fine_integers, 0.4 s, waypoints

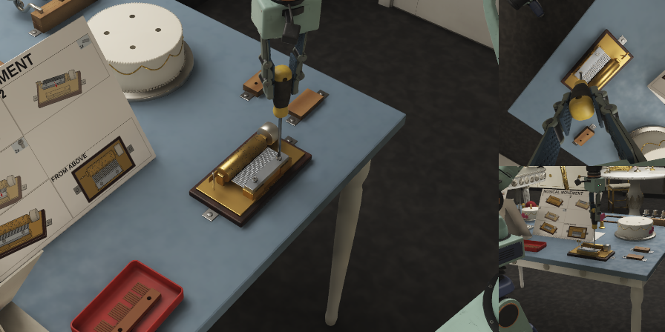R 594 -61 1002, 1 0 -100, 36 93 0, 31. Base. Camera -134 626 1859, 52 -44 -73, -64 -77 1
59436,-6072,100213,5769,30796,35,3071,0,0,0

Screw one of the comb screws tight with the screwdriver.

59541,-5694,99695,1154,31315,54,0,8,6,0
